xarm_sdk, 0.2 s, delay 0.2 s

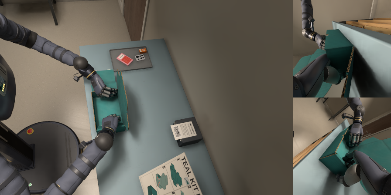R 493 -142 891, 36 6 -93, 1 100 7, 36, tips 15 25 123, 21 77 125, 4 76 125, -12 79 121, -28 75 109. L 523 53 893, 82 -16 -55, 15 99 -6, 0, tips 15 -40 124, 21 -52 125, 4 -51 125, -12 -51 121, -27 -50 109. Camera 429 -512 1873, 24 45 -86, 96 -25 14
right.set_servo_cartesian([492.8, -142.5, 890.8, 176.0, 21.1, 178.0])
right.set_gripper_position(322)
right.move_thumb(15.2, 24.8, 123.4)
right.move_index(20.9, 76.5, 124.9)
right.move_middle(4.2, 75.8, 125.0)
right.move_ring(-12.2, 79.4, 121.3)
right.move_little(-28.0, 75.1, 108.9)
left.set_servo_cartesian([523.0, 53.2, 893.4, -174.0, 56.5, 176.5])
left.set_gripper_position(0)
left.move_thumb(15.3, -39.5, 123.5)
left.move_index(20.8, -51.9, 124.7)
left.move_middle(4.1, -51.4, 124.6)
left.move_ring(-12.5, -50.9, 121.4)
left.move_little(-27.4, -50.3, 109.2)

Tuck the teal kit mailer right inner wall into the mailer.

right.set_servo_cartesian([499.0, -149.4, 885.3, 176.3, 28.7, 177.8])
right.set_gripper_position(255)
right.move_thumb(15.3, 29.0, 123.4)
right.move_index(20.9, 72.1, 124.9)
right.move_middle(4.2, 72.9, 125.0)
right.move_ring(-12.2, 79.2, 121.2)
right.move_little(-28.0, 72.7, 108.9)
left.set_servo_cartesian([523.5, 52.4, 890.7, -174.0, 57.0, 176.4])
left.move_thumb(16.3, -64.8, 112.3)
left.move_index(19.4, -32.7, 114.8)
left.move_middle(4.6, -45.1, 120.4)
left.move_ring(-11.8, -46.8, 119.4)
left.move_little(-27.2, -50.8, 109.2)
